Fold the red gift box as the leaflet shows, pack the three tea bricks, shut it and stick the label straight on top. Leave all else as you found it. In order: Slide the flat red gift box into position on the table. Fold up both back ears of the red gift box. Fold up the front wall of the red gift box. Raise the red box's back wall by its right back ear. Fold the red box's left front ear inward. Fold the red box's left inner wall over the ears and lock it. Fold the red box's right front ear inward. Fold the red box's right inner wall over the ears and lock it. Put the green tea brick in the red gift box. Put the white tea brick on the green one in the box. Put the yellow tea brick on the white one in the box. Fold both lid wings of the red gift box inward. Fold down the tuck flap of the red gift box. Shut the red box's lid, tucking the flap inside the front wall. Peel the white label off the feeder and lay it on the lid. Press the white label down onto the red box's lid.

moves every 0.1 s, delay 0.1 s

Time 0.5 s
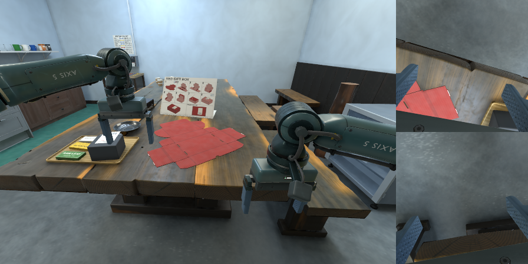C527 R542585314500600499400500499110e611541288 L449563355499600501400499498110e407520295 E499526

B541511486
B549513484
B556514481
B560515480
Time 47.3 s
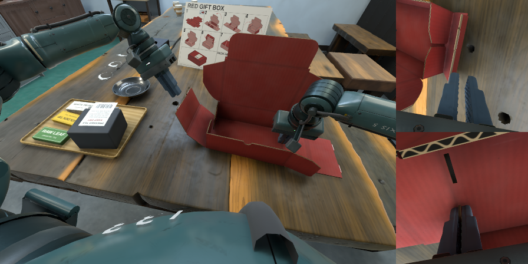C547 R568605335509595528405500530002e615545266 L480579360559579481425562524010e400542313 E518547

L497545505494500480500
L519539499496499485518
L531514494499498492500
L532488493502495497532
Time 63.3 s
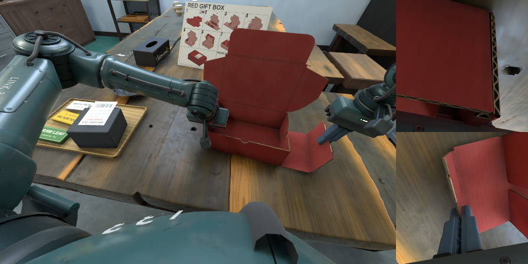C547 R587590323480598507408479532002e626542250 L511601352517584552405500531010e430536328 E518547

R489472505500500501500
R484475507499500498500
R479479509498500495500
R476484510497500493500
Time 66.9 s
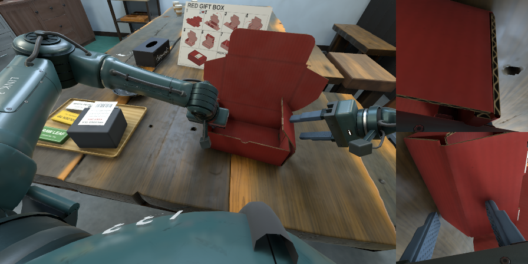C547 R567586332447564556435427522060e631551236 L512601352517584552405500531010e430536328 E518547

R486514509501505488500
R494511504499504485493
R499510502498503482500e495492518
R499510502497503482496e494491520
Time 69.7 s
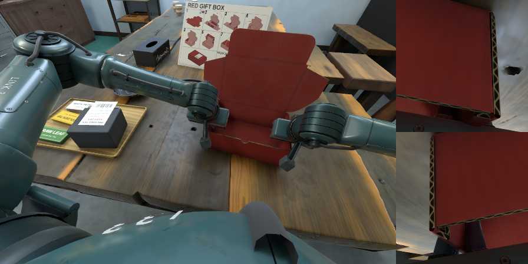C547 R566599333519582555405500532008e619545263 L512601352517584552405500531010e430536328 E518547

R503504501499500500508
R503508501
R503512501
R503516501
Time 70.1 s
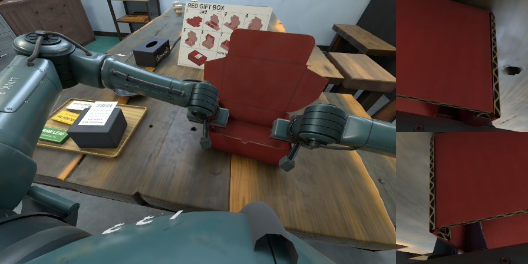C547 R566599333519581555405500532009e619546263 L512601352517584552405500531010e430536328 E518547

R503517501
R503519501
R503521501
R503524502
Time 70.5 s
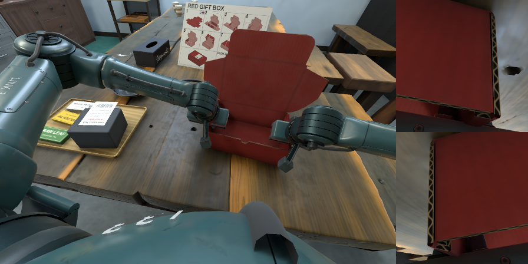C547 R566601333518582554405500532009e619547263 L512601353517584552405500531010e430536328 E518547

R503524502
R503524503
hold
hold
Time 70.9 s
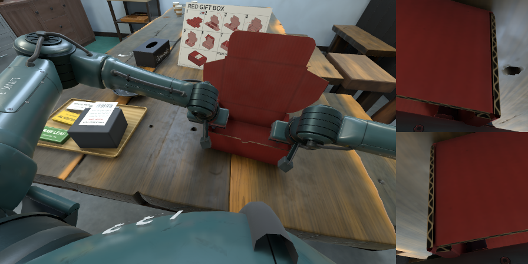C547 R566602333518583552405500532009e618547264 L512601353517584552405500531010e430536329 E518547

R503518503502500499510 L497509502504499499512
R502512503502500499514 L495496500503500500520
R502506503 L493476496499501501500
R501498502503500499508 L491455493494501502513e488473494
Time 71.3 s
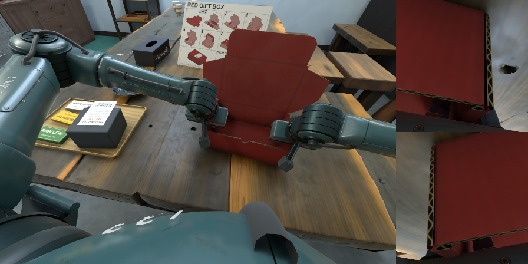C547 R566601332518584551405500532023e618546262 L510596351516585550405500531030e428534327 E518547

R500486499499500500500 L484449489490498502500e483469491
R499473495495500502504 L472454489488493502504
R498465492492501503500 L455470492489486500500
R499465491490501504503 L442487495492479497503
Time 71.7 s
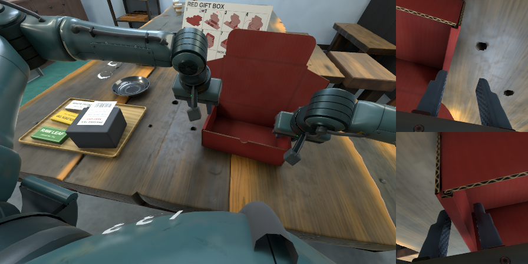C547 R566591330516588545406500533031e618540262 L497578347510592537402502521039e417524322 E518547

R501466492490504505500 L435497497494476496500
R504467493491507507500 L434498497494475497503e448506468
R508474495492510508500 L436498497494475497500
R512479497493513509500 L435498497494475497504
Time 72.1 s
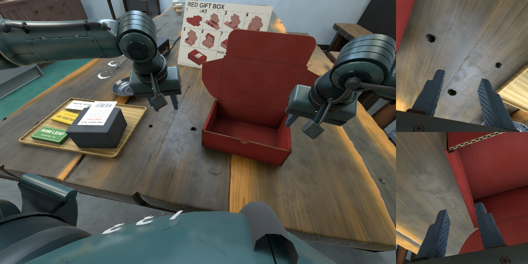C547 R567578327510594532409496542034e619534261 L470577345504595531402509485045e395528308 E518547

R512481498494514509500 L435499497494475497500
R512482498495514509503 L436498497494475497503
R513483498495514509500 L436498497494475496500
R513482499496514509500 L436498497494475496503
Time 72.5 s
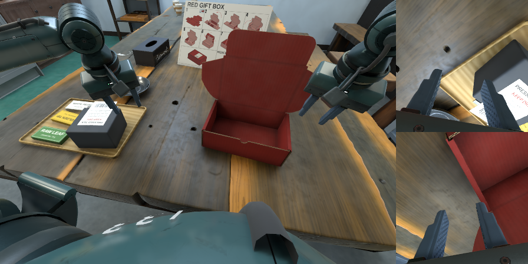C547 R573569326503597522421488560037e620532259 L442576344499597523414511450052e380535291 E518547

R512482499496514509500 L436498497494475497500
R512482498495514509500 L436497497494476497504
R513482498495514509500 L436497498494476497500
R513481499495514509500 L436498498494475497503
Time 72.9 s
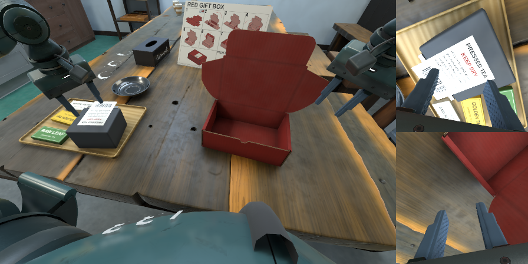C547 R578561325493598516437483576037e621530257 L415575342498599514438510422059e373540276 E518547

R512481499495514509500e501491496 L436498497494475497500e495510480
R512482499495514508503 L438499497494476497500e496509485
R512482499495514508500 L443506498495479498500e498506490
R512482499495514509500 L450516500496483498500
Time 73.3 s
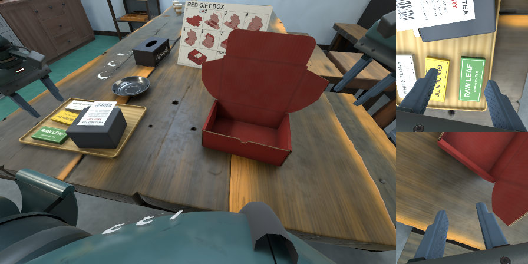C547 R583553325484598511457483589040e621527255 L388575340500600505469504405062e371544269 E518547

R512481499495514509500 L464528501498490499500
R511482499496513508500 L477536501499496500503
R507489499497508505500 L489525502
L496509501
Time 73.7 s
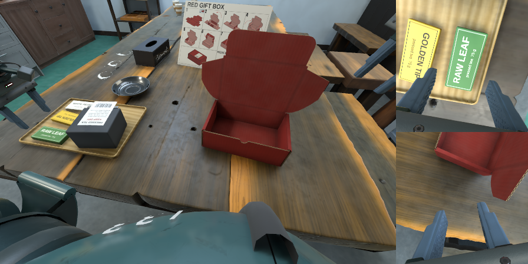C547 R588546324474596509475485596040e622525255 L377587340501600502479502402065e371545266 E518547

hold
hold
hold
hold
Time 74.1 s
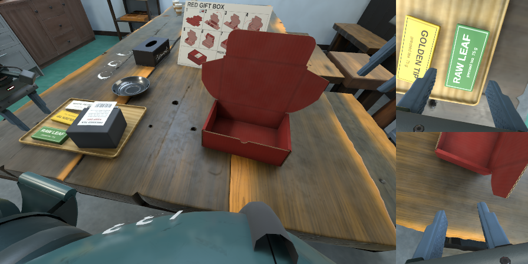C547 R588546324474596509475485596040e621525255 L377587341501600503478503402065e371545265 E518547

hold
hold
R500499499 L501500501
hold
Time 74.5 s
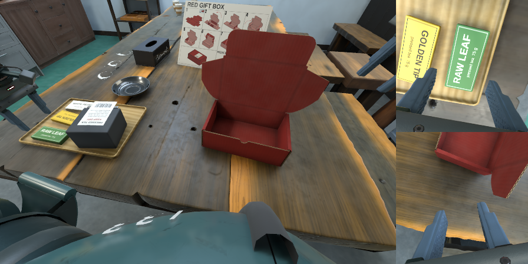C547 R588546324475596509475485596040e621525255 L377587341501600503478503402065e371545266 E518547

hold
hold
L501513498500500501497
L502526497499500501500
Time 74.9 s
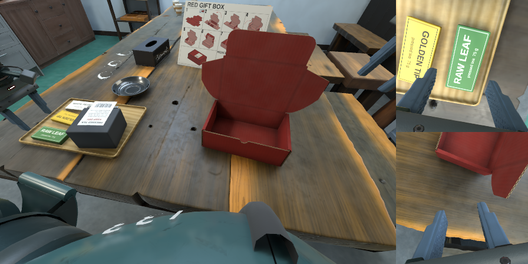C547 R588546324474596509475485596040e621525255 L377589341500600503478503402063e371545265 E518547

L503532497498499500500
L503530498498499500495
L502522498
L501515499500500500495e500503498
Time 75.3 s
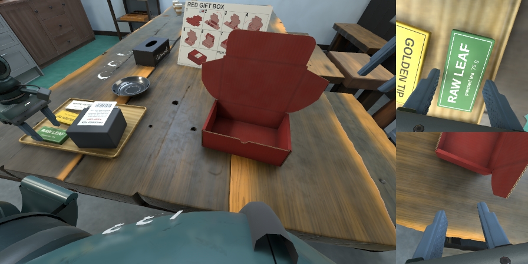C547 R588546324475596509475485596040e621525255 L378601340500600500479500402057e371544265 E518547

L500510500e500503499
L500508500500500500488e500501499
L500505500e500500500
L500500500e500500499
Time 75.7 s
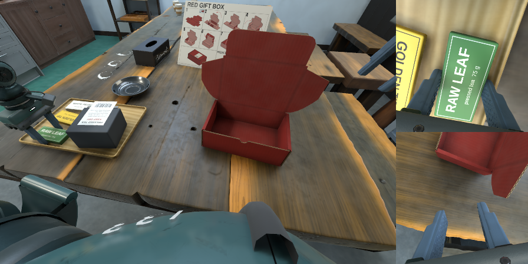C547 R588545324474596509475485596040e621525255 L378603340500600501479501402051e371545265 E518547

L500478500e500501500
L500452500e500499501
L504437500500502500500e501498506
L510439501499504500500e502495512
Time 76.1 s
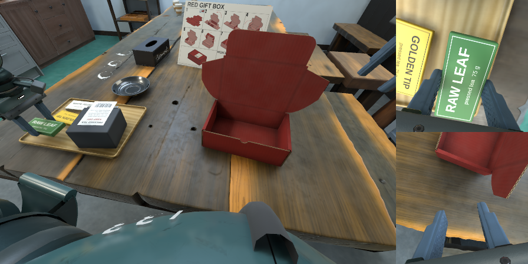C547 R588546324474596509475485596040e621525255 L379587340500600501478501402051e371545266 E518547

L528454503499510501500e504493519
L546472504500517501500
L558488505500522500500
L561498506499523499500
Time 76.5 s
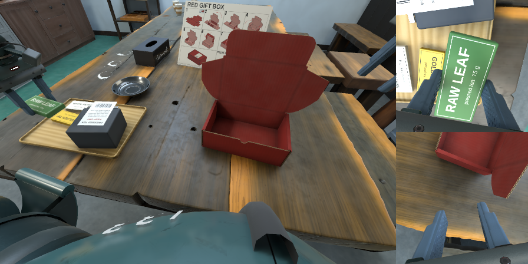C547 R588546324475596509475485596040e621525255 L396573341499600501457500410051e373541274 E518547

L563503506499523499500
L563503506500523500500
L563503506500524500500
L564503506500524499500
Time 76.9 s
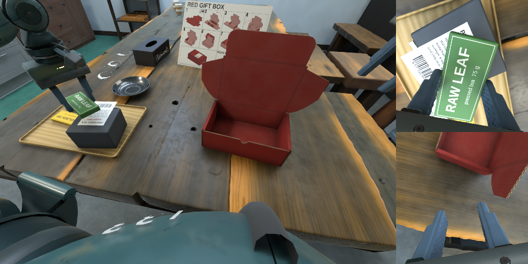C547 R588546324475596509475485596040e622525255 L423574344499600500429499430051e378536287 E518547

L563502506500523499500e524485537
L562502506500523499500e529483538
L563502507500523499500
L563503507500523499500
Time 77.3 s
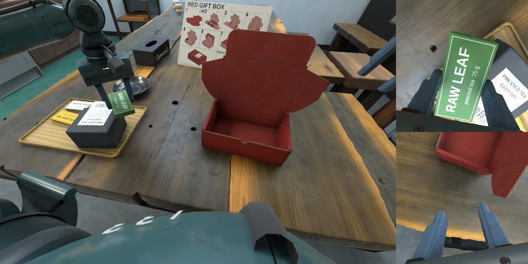C547 R588546324475596509475485596040e621525255 L450575347499600500409500458051e390530304 E518547

L563503507500524500500
L562502506500523500500
L563502505500522499500e549491530
L563502503500521499500
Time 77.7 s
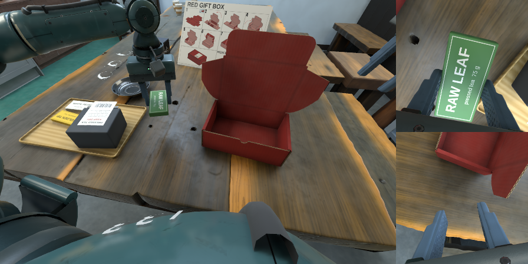C547 R588546324475596509475485596040e622525255 L477576350499600500400499491051e410526318 E518547

L563502499501519499500
L562503495501516499500
L562503491500513500500e553497513
L562503488500511500500e555496509
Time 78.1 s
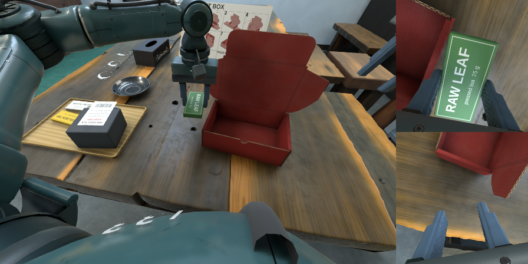C547 R588546324475596509475485596040e622525255 L504578348499600500401499516051e433525327 E518547

L562502486500510500500e557498505
L560504486500509499500e554501501
L555512488500508499500
L545519491501507499500
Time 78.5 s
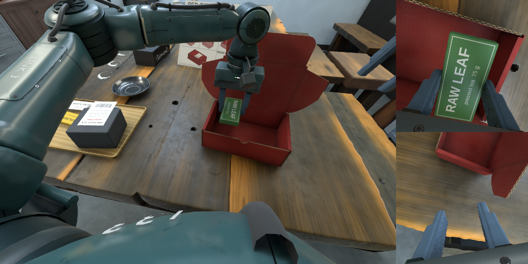C547 R588546324475596509475485596040e621525255 L530580342499600500404499529051e457525327 E518547

L527515495
L509505499
L500500501500500500500
hold
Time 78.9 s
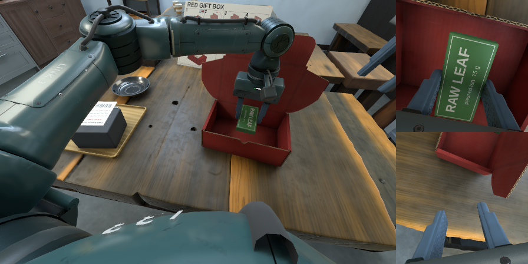C547 R588546324475596509475485596040e622525255 L537584341500600500406500533051e463528327 E518547

hold
hold
hold
L499499501
